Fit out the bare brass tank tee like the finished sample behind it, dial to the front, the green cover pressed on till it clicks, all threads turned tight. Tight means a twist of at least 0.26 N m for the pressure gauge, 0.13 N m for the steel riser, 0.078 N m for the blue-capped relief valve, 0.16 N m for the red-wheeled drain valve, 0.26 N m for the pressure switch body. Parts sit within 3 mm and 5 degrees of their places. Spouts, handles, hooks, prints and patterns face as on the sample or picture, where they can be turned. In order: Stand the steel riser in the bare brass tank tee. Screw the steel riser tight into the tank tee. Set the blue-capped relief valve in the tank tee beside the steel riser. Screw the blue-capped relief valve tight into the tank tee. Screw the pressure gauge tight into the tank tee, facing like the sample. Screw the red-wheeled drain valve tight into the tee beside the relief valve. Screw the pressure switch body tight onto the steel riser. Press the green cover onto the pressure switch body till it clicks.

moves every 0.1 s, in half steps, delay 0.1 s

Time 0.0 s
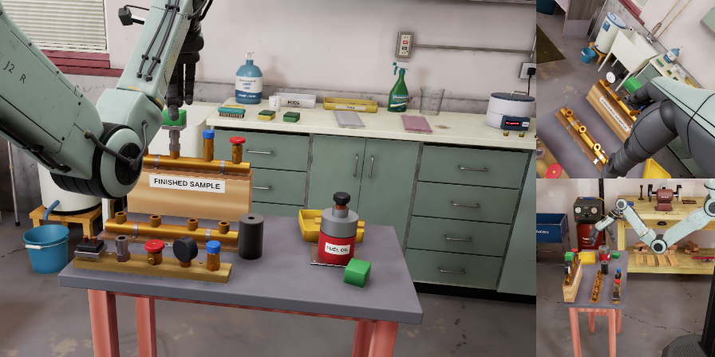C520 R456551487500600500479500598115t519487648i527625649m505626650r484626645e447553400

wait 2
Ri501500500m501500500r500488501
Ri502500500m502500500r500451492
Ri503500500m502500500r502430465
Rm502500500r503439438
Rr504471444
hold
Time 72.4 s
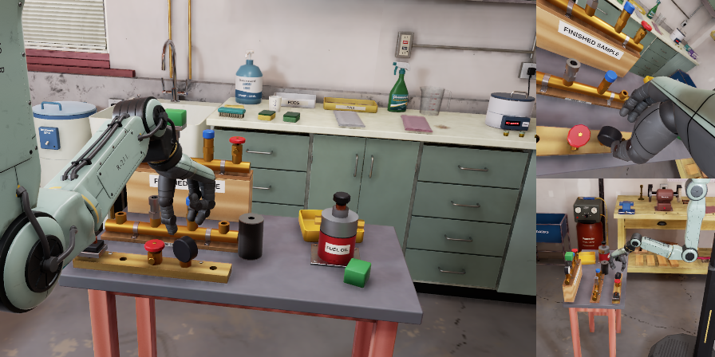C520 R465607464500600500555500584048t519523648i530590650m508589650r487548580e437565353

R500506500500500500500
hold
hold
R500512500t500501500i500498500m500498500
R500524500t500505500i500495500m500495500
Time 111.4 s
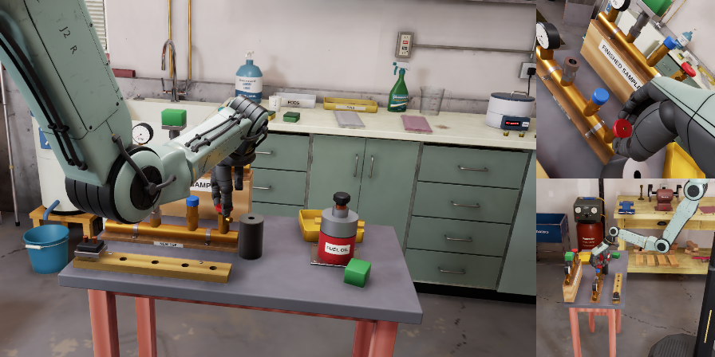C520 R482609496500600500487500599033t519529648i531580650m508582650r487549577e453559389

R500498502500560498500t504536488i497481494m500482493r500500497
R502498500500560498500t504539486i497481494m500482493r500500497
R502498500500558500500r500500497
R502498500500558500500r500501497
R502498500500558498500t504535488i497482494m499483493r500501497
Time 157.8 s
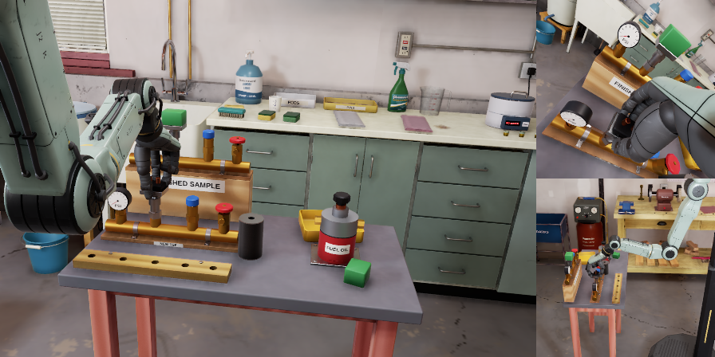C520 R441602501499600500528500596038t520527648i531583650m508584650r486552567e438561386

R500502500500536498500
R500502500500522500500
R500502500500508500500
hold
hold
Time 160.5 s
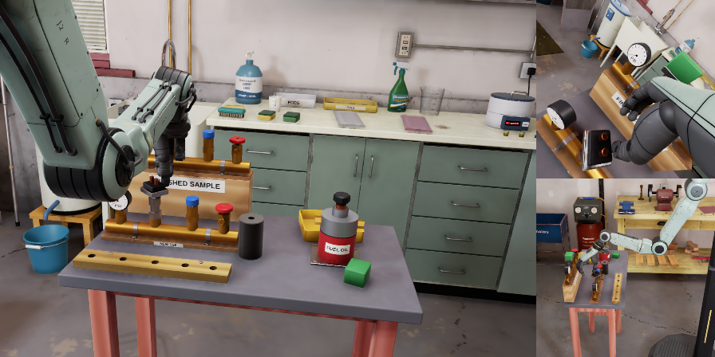C520 R445598508500600500469500595053t516521648i531592650m508592650r487548579e445556398

R463502452500476502500t501496501
R450500471t503498500
R444500496
R447502520t504502500
R465500543t504504500
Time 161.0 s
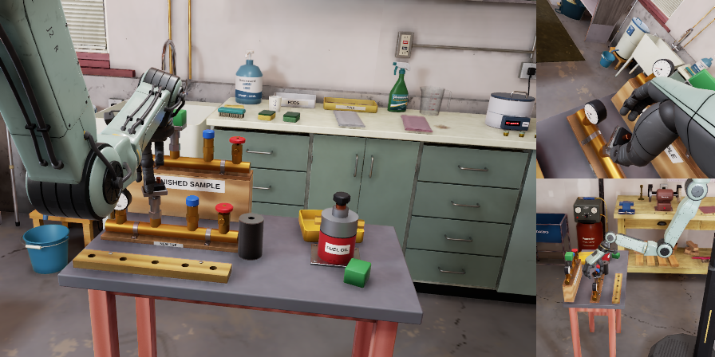C520 R433599504500600500462500593059t518515649i531592650m508592650r486548579e441558394

R486500555t503505500
R512500555t501507500
R535500546t498507500
R552500524t496505500
R558500500t496502500
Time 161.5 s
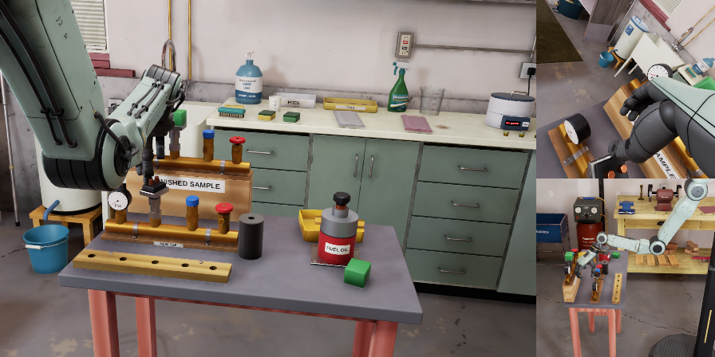C520 R437599517499600500463500593050t523523649i531592650m508592650r486548580e443552406

R550502472t495499500
R535502453t496497500
R510504443t498494500
R486502445t500493500
R461502461t502494500
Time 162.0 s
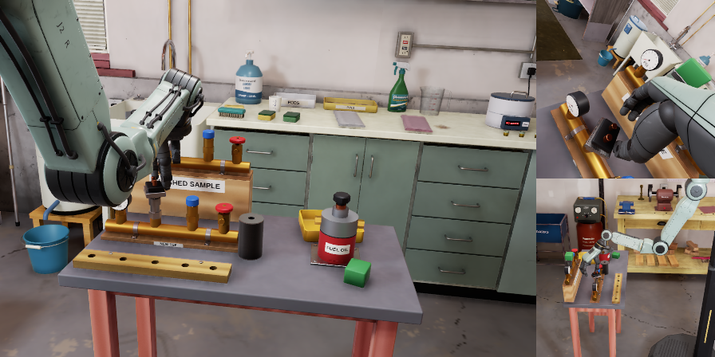C520 R443599506499600500463499593052t516521648i531592650m508592650r486548580e445557396

R446500480t503496500
R444500504t505499500
R450502528t505502500
R469500548t504504500
R492500557t502506500
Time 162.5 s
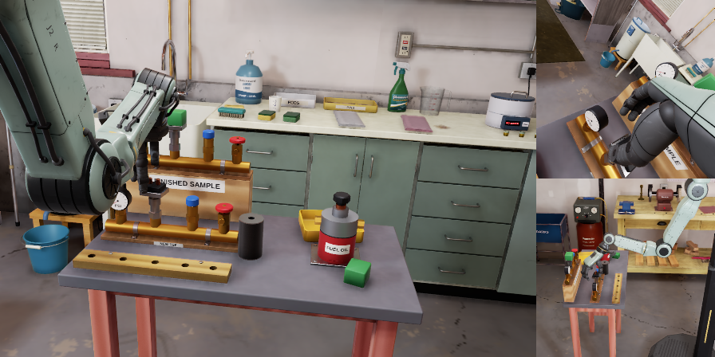C520 R431599508500600500463500593058t522515649i531592650m508592650r486548580e441556398

R516500551500500500500t499507500
R533500540t497506500
R538500521t495504500
R533498510
R517494509t496500500
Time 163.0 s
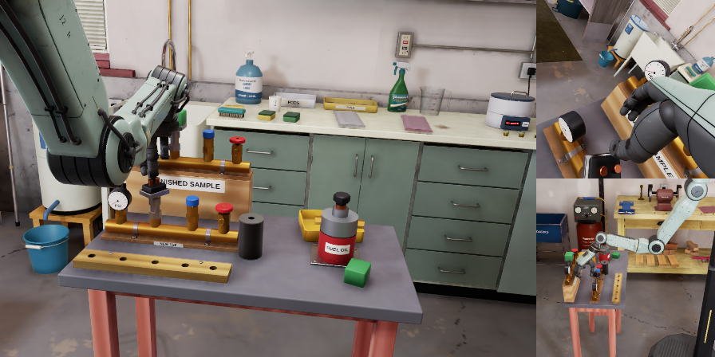C520 R438599517500600499463500593049t520524649i531592650m508592650r486548580e444552406

R501484512t497498500
R495470508t499497500
R498460498
R506470472t501498500
R512486443
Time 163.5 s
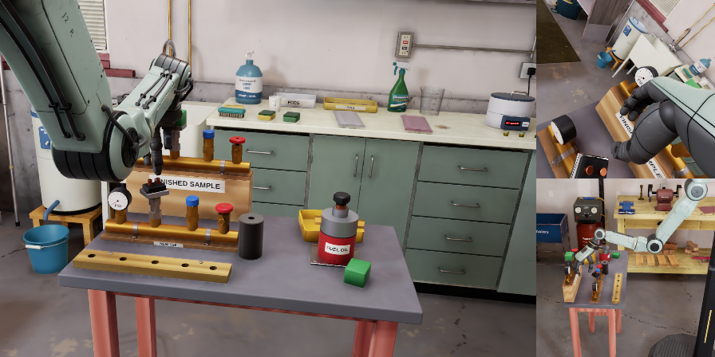C520 R438592517500600500463500593052t519521648i531592650m508592650r486548580e444552406

R511496431
R510498435
R509502451
R506504468
R503502484
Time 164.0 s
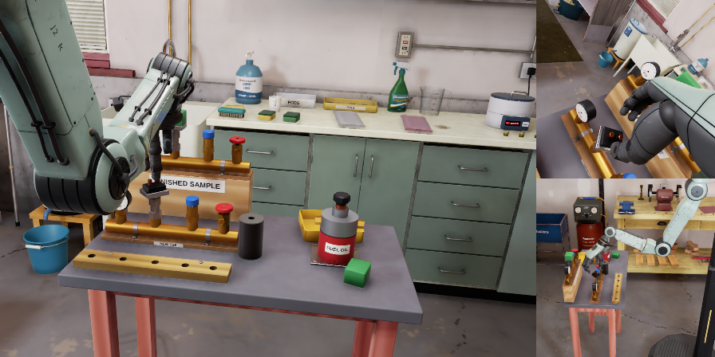C520 R441592501500600500463500593053t519520649i531592650m508592650r486548580e444558394

hold
hold
hold
R500510500500490500500t500499500i500501500m500501500
R500518500500480500500
R500526500500472500500
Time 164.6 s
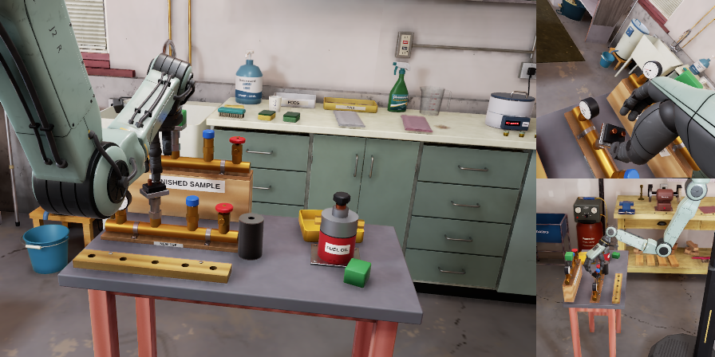C520 R441593501500600500458500591053t519520649i531592650m508593650r486548580e445558394

R502530500500468500500t500499500
R502530500500472500500
R500528500500482500500
R500524500500492500500
R500518500
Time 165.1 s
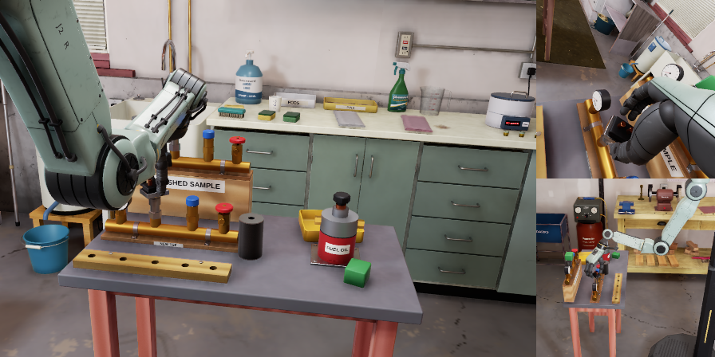C520 R441601501500600500438500579055t519519649i531593650m508593650r486548580e446556397

R500512498
R500506500
R500502500
hold
hold
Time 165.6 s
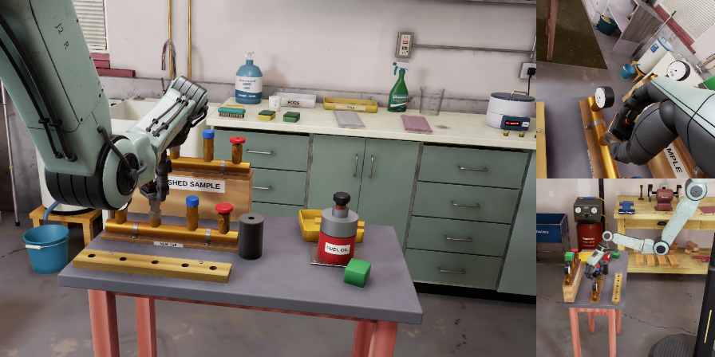C520 R441603501500600500438500579054t519519649i531593650m508593650r486548580e446556397

R500500500
Rt500502500i500498500m500498500
Rt500505500i500495500m500495500
Rm500495500
Rt500505500i500495500m500495500
Rt500504500i500495500m500495500
Rt500499500i500495500m500495500
R500500500500502500500i500495500m500495500
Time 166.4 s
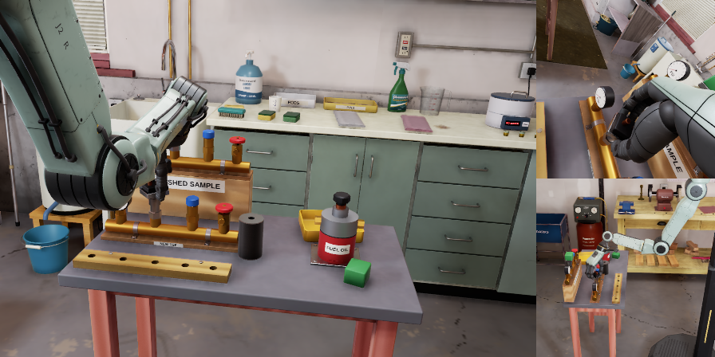C520 R441603501500600500438500579042t519524649i531585650m508585650r486548580e446556397

R500500500500508500500t501507499i500497499m500497499
R500500500500518500500t502523495i499490497m499491496r500500497
R500500500500534500500t504537489i498484495m499484493r500500496
R500500500500548500500t504540487i498481495m499482493
R500498500500556500500m499481493r500500497
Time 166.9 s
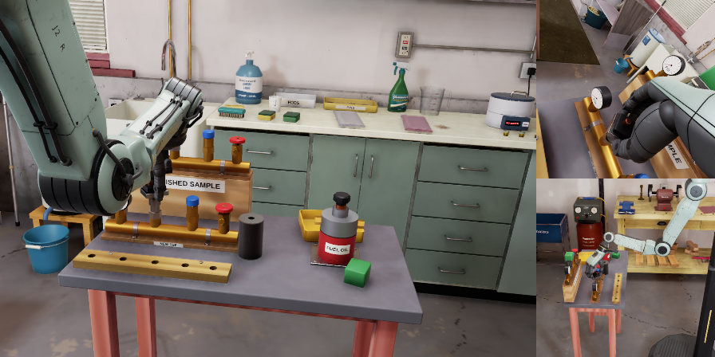C520 R441603501500600499459501591038t519526648i531583649m508583649r486548576e444559392

R500498500500560500500t504539487r500500497
R500498500502562498500i497481494r500500497
R500498500502560498500t506539487r500501497
R502498500500560500500r500501497
R502498500500562500500
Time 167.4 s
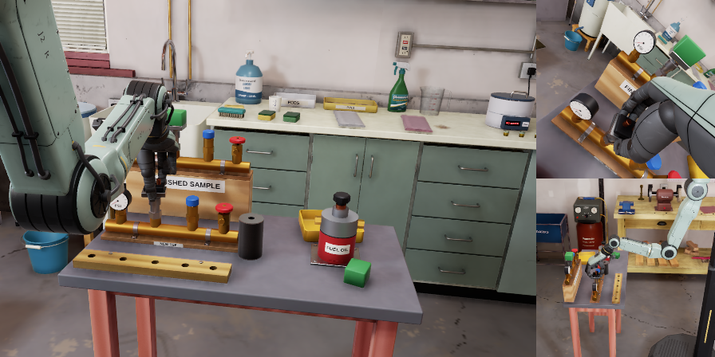C520 R441603501500600500509500600038t516526648i531582649m508584650r486549572e439561386

R502498500500560498500t509539487i498482495r500501497
R504498498500538498500
R502498498500496500500t517539488i498485496m498477492r500501498
Rt520539487m497477491r500502498
hold
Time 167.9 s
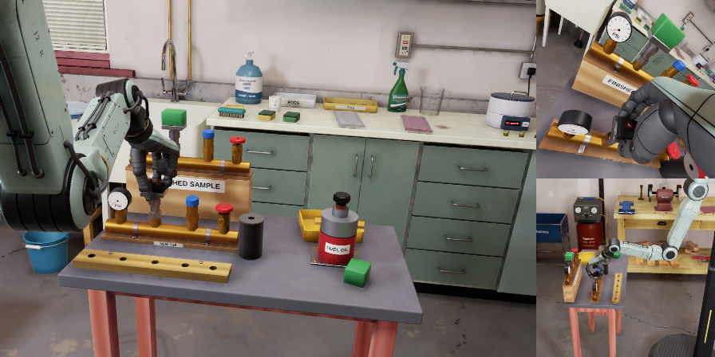C520 R440603501500600501534499594037t511527648i531580649m509586650r486550568e437561386

hold
hold
R502500500500500500500t516534490i497486496m498480493
R502500500500494500500t507515498i499494499m499491498
R502498500498488500500t499500500i501500500m501500500
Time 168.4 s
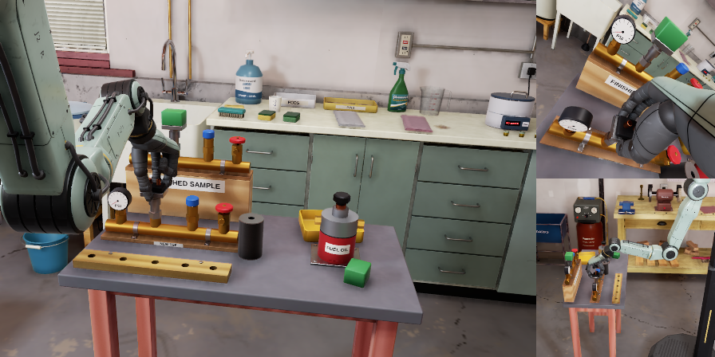C520 R441603501500600501530499595038t512526648i531581650m508585650r486552567e437561386

R500498500498484500500t499500500i501500500m500501500
R500496500500482500500t499500500i500500499m500501500
R500492498500482500500t499500500i499500500m500501500
R500482498t499499499i499502500m500503500
R500472500t501495499i500506500m500506500r500499502
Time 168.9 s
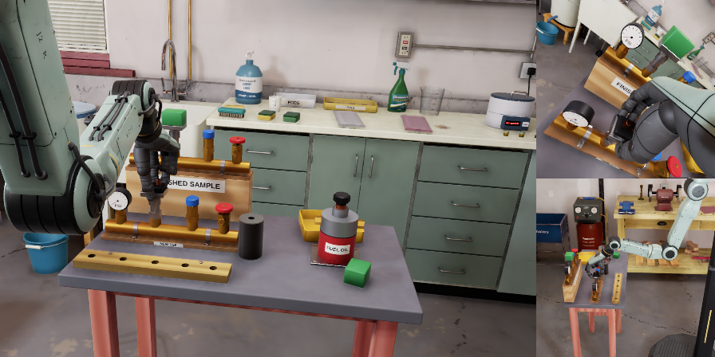C520 R441601501500600500515500599043t512524648i531584650m509587650r486552567e439561386

R500466500t504493500i500511500m500509500r500497507
R500466500t506495501i500509500m499506500r500497508
R500472500500498500500t506498501m499502500r500497508
R500482500r500499506
R500490500t502501500r500500504
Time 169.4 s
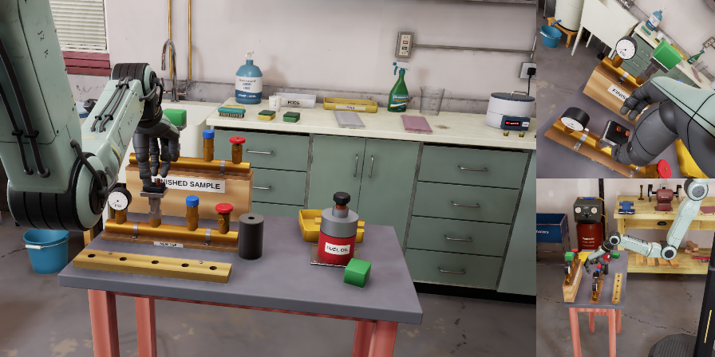C520 R441594501500600500514500599058t518518649i531594650m508595650r487548577e439560388

Rm500499500
Rr500500501
hold
R500498500t501498500i500502500m500502500
R502482498500502500500t501495500i500505500m500505500
R512468495500506500500t500494500i500506500m500506500
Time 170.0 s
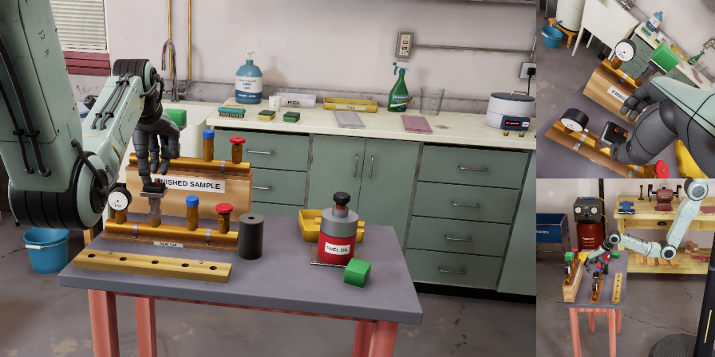C520 R441592501500600500515500599060t519517648i531596650m508596650r487548579e439560388

R543476487500520500500
R575492477500534500500t500498500
R596504467500544502500
R604508465498548500500
R606510465498548498500
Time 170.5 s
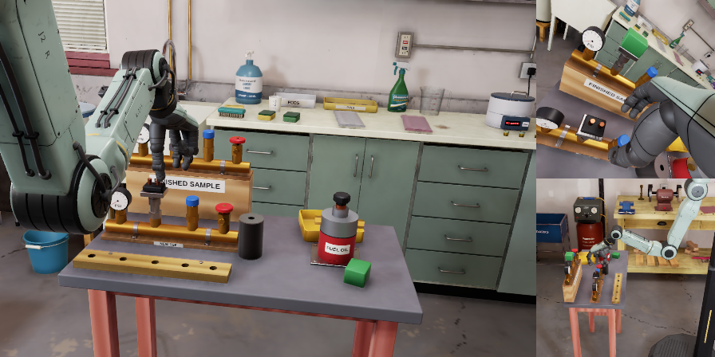C520 R458589496499600501542500591069t519512648i531600650m508600650r487548579e442561385

R606508465500548498500
R606510465500550498500
R606510465498550498500
R608510464498550498500
R608510464498550498500
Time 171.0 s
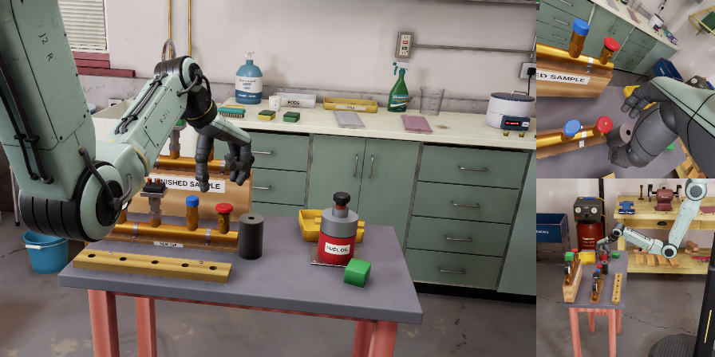C520 R487592486499600500578501563069t519512648i531600650m508600650r487548579e446561385

R608508464500550498500
R606508467500548498500
R606510465498548498500
R606508465498550498500
R606508467498550498500
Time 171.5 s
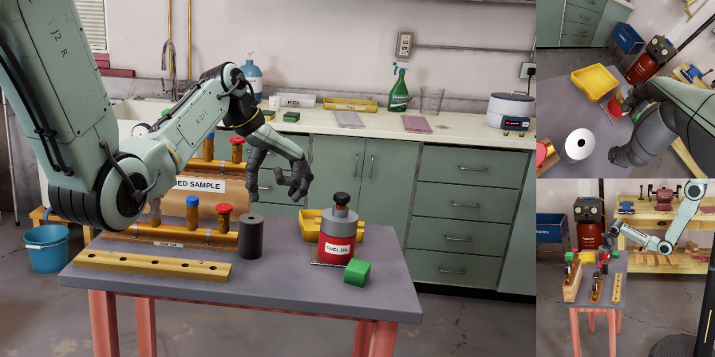C520 R516594476499600500598501521069t519512648i531600650m508600650r487548579e455558391

R608510466500550498500
R608512464500548498500
R604518465498548498500
R592532470498544500500
R582548474500538498500
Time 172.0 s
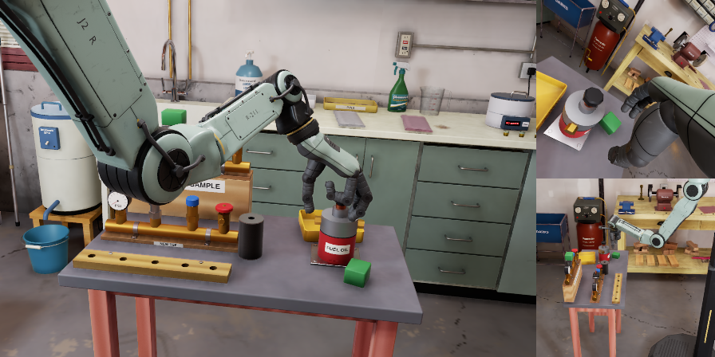C520 R545598467499600500597501475069t519512648i531600650m508600650r487548579e469550400

R559566482500526498500
R533578490498516498500
R514568495
R502546500
R498524500
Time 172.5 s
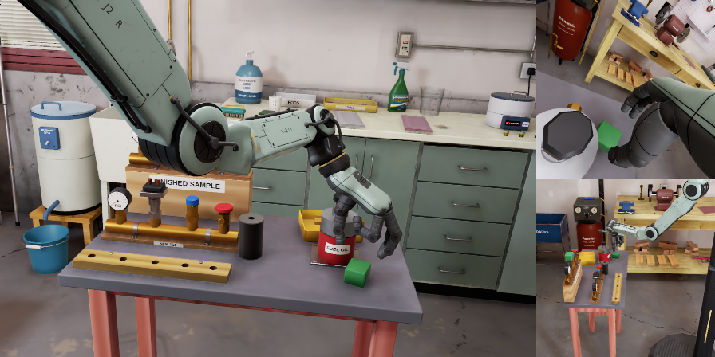C520 R557616463499600499591501458069t519512648i531600650m508600650r487548579e476544405

hold
R498502500
hold
hold
hold
R500510502500502500500t500504500i500497500m500497500
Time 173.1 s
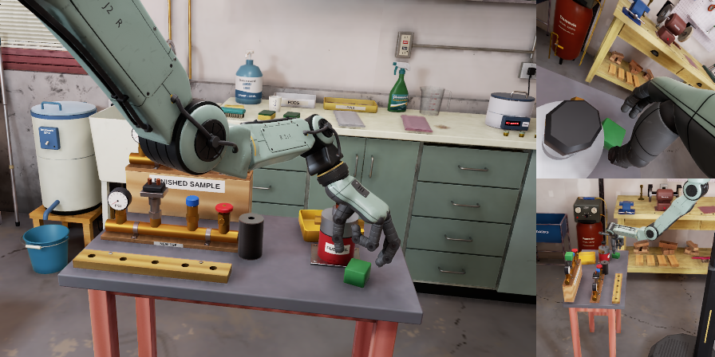C520 R556618463499600500591500458069t519512648i531600650m508600650r487548579e475544405

R500522504t500506500i500495500m500495500
R500530506500502500500i500495500m500495500
R502532506t500504500i500495500m500494500
R502528504500502500500t500504500i500495500m500494500
R500524500i500495500m500494500
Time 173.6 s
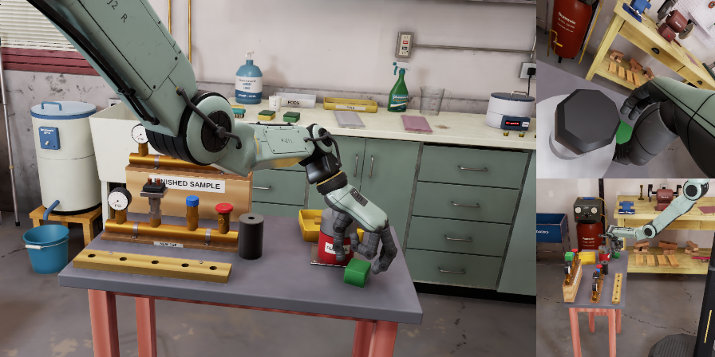C520 R557625465499600499590500457056t520518648i531594650m508593650r487548579e478540409

R498516500t500503500i500495500m500494500
R498510498t500503500i500495500m500494500
R500504500t500504500i500495500m500494500
Rt500504500i500495500m500494500
Rt500504500i500495500m500494500
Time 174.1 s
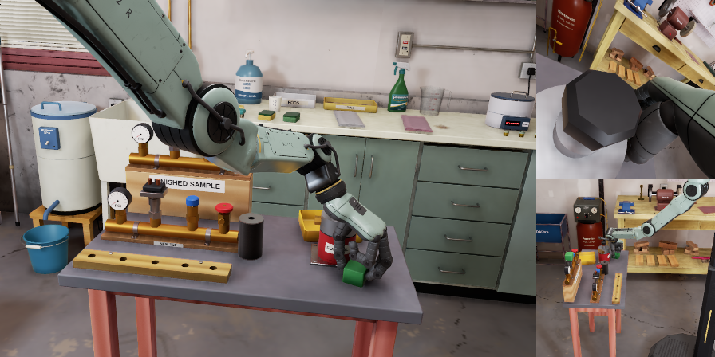C520 R556628465499600500590500456043t520523649i531585650m508584650r487548579e479539410

Rt500499500i500495500m500500499
Rt500501500i500499500m500498499
Rt501517497i499494498m500492497r500500499
Rt503533492i498487496m500485495r500500496
Rt504542486i498481494m499480492
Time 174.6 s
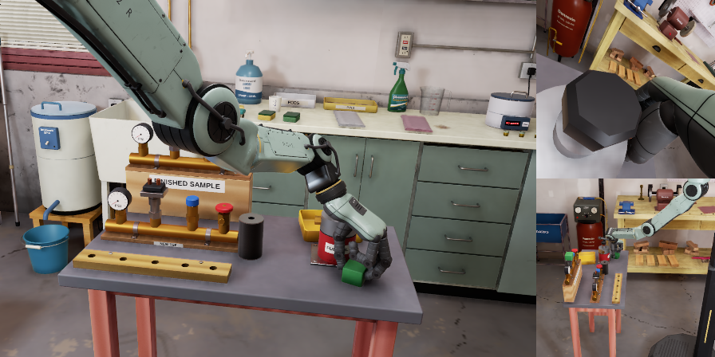C520 R556628464499600500590500456040t520524649i531583650m508582650r487548579e479539410

Rt503540487r500500496
Rt503540487i498480494m499479492r500500497
Rr500500497
Rr500501497
hold
